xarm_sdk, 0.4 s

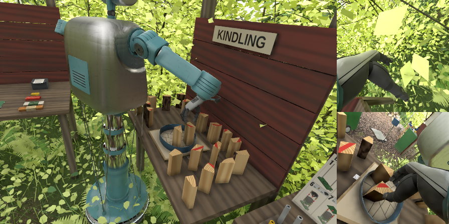R 251 -377 976, 1 0 -100, -87 50 -1, 39, tips 15 19 124, 21 73 125, 4 74 126. L 361 501 1034, 0 0 -100, -88 -48 0, 96, tips 15 12 123, 21 -106 124, 4 -106 125. Base. Camera -546 -843 1487, 70 55 -46, 65 -76 8
right.set_servo_cartesian([251.1, -377.0, 976.0, -179.4, 0.1, -119.8])
right.set_gripper_position(350)
right.move_thumb(15.1, 19.1, 124.5)
right.move_index(21.2, 73.5, 125.5)
right.move_middle(3.8, 73.6, 125.5)
left.set_servo_cartesian([361.1, 501.4, 1034.1, 179.9, 0.2, -61.6])
left.set_gripper_position(850)
left.move_thumb(15.2, 12.0, 123.1)
left.move_index(21.2, -105.7, 124.2)
left.move_middle(4.1, -106.2, 125.3)
base.move(0.0, 0.0, 0.0)

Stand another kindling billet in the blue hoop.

right.set_servo_cartesian([252.8, -355.2, 976.0, -179.2, -0.4, -121.7])
right.set_gripper_position(486)
right.move_thumb(15.3, 9.0, 124.5)
right.move_index(21.2, 84.5, 125.5)
right.move_middle(3.8, 84.6, 125.6)
left.set_servo_cartesian([361.2, 501.6, 1034.0, 179.9, 0.2, -61.6])
base.move(0.1, -0.1, 0.0)
